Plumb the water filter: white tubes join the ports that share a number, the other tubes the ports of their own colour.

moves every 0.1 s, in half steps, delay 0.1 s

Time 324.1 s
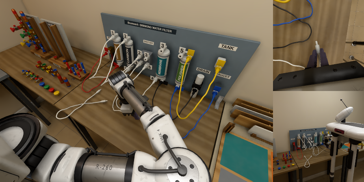C546 R493637340529595494481500402012e513573261

R517414516501428489500e482468459
R513412511504428484500e479472448
R522412521503434482500
R540414541505444486500
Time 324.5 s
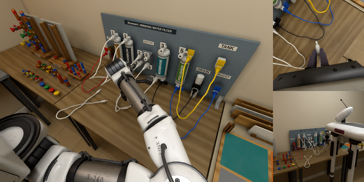C546 R496620344534593511530501405012e510567253

R562428566504456491500
R579450584503466495500e512504536
R586468594501470498500e520518557
R589476598502472499500
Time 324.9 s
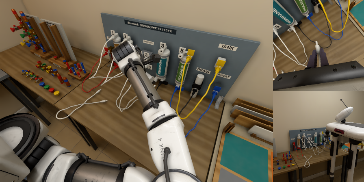C546 R507605355535590526560500420012e510567254

R587478598500470500500
R589478598499470498500
R587478596499472498500e508506583
R585482591502474499500e504500582
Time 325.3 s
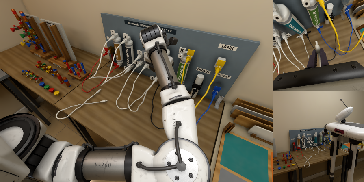C546 R525600375529590532575500434012e514571269

R572486580502480499500
R554492562499488498500
R530498540499494498500
R513500517
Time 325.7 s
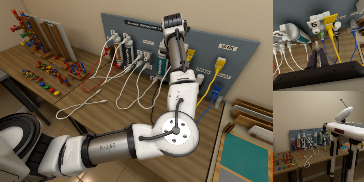C546 R539596391524590536583500445012e514571284

hold
hold
hold
hold
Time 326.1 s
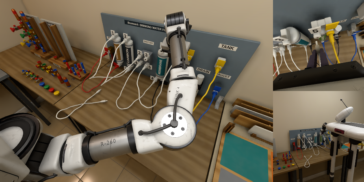C546 R541596393524590537584500446012e514571286

hold
R500500500
hold
hold
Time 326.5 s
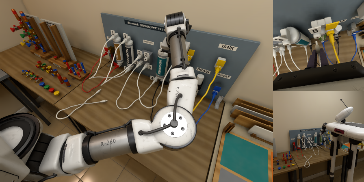C546 R541596393524590537584500446012e514571286

R504500501
R513500503502500499500
R516500506
R513500511
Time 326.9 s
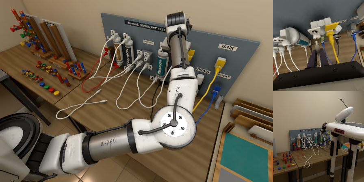C546 R542596393524590537584500446012e514571286

R510500512
R508500512
R507500510
R507500510
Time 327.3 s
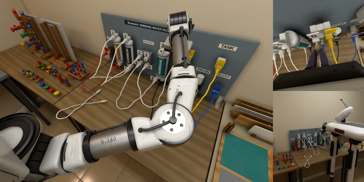C546 R544596395524590537584500446012e513572289

R507500510
hold
hold
R508500514
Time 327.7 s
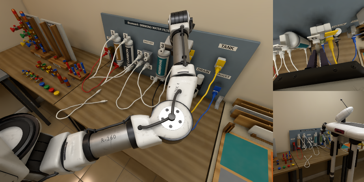C546 R545596396523590537584500446012e513572290

R515500523
R519500532e493494527
R523502537
R522502535
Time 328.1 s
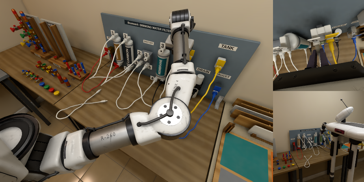C546 R545596397522591535584500446012e512571293

hold
R511502518
R504502507
R500502500
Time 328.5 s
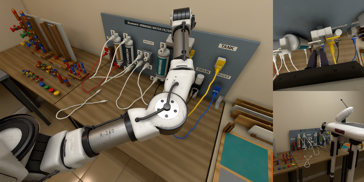C546 R546596399522591534584500446012e512570295

R497502497
R497502497
hold
hold
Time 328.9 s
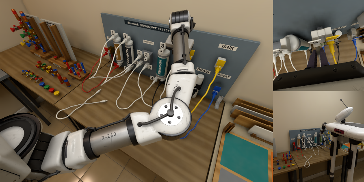C546 R546596399524589538584500446012e513571292

R497502497498500501510
R497502497498500501507
hold
R497500497
R490486494
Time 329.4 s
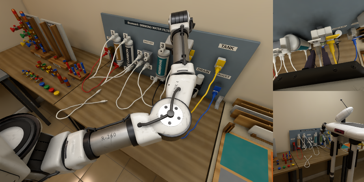C546 R546597398525589537584500446022e513572292

R473466487500496500500
R440458479499488502500e499476475
R403472479497478503500e500482471
R376496489495472504500e501494475
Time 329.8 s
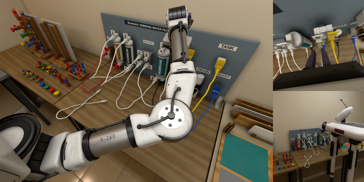C546 R540591396523590538586500448019e513569289

R368518495493468504500e503508487
R369530499493466504500e504514499
R369540499493466504500e504518505
R369546501492468502500e502518516
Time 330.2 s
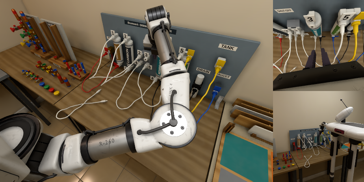C546 R515593394513591538595500467019e513569286

R371550500490468503500e501518525
R373550500490468503500e500518529
R374552495490468503500e498518536
R374550493492468502500e496516538
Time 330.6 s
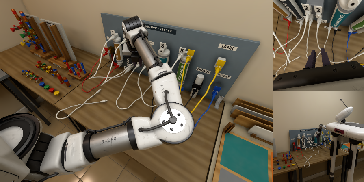C546 R490602394504594535599499489019e513572290

R375550491492470500500e493512543
R376550487492470500500e491512548
R375552485490470501500e488512555
R376550480492472500500e485512558
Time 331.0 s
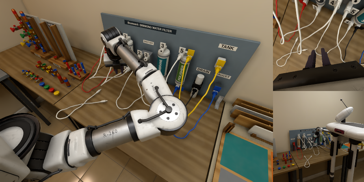C546 R465613392498596529599499510019e512575298

R378548478492472500500e480510564
R379546473493472498500e475506567
R378546472493472498500e470506573
R377546468493474498500e465506576
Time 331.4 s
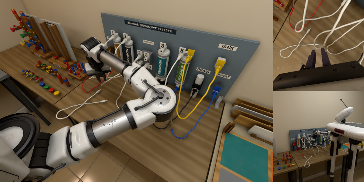C546 R440623387493597523596500530019e508577311

R378544465493476498500e460508580
R380544463493476498500e454508581
R381544460493474498500e446510583
R382544458493474498500e433512587
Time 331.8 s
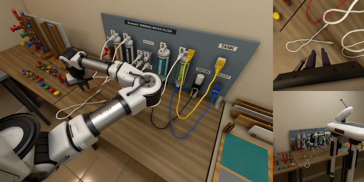C546 R415632380492598517589499546019e500578327

R382544458495474497500e425514587
R382546456495474497500e416516586
R383548453495474497500e408518581
R390550456495472497500e408524573
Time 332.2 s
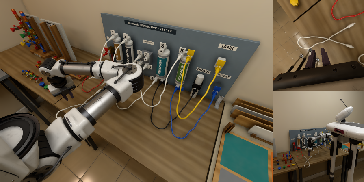C546 R392641371492599512579499561019e485581344

R399554457495470497500e406526564
R418554465498472499500e418526548
R446548476498476499500
R474532489500484500500
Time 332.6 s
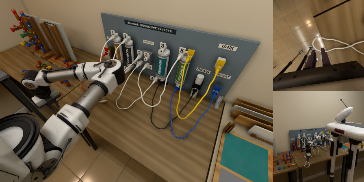C546 R372652362492599507566500575019e467585358

R491516496500492500500
hold
hold
hold
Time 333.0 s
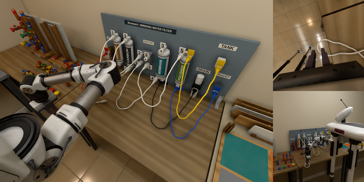C546 R368656361492600506560500580019e463588359

hold
R503518495500488500500
R504536491500478500500
R503554489500478500500
R502558493500486500500
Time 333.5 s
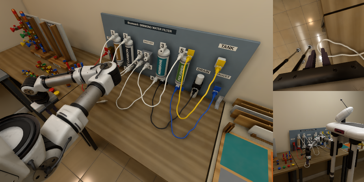C546 R368659360492600505554500584019e463590359

R501554496e498524501
R500542500500498500500e498518501
R500524500e498510501
Re500504500
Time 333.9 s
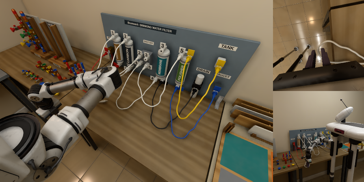C546 R369670359492600505548500587019e463595359

hold
hold
hold
R500500500500500500481
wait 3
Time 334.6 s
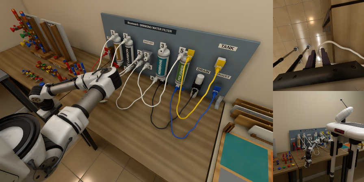C546 R369671359491600505548500588019e463595359

hold
hold
hold
hold
R500482500
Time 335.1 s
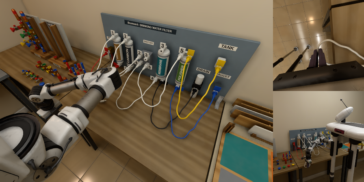C546 R369671359491600505548500588005e463595359

R499452498
R501416498500508500500e508454500
R503388497500522500500
R510374497500538500500e510434493
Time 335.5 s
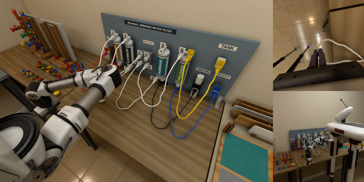C546 R369662359491599505550500587004e463591359

R516374498500550500500e511430489
R522380498500558500500e519432484
R527386499500562500500e519434480
R535388499500566500500e526434474
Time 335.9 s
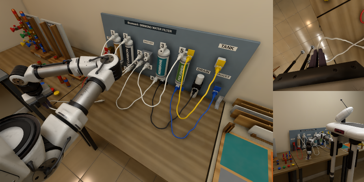C546 R372637358493599508574500567004e466577357

R541392499500566500500e528432467
R549394499498566501500e534432459
R558398499498564501500
R570404497500564500500
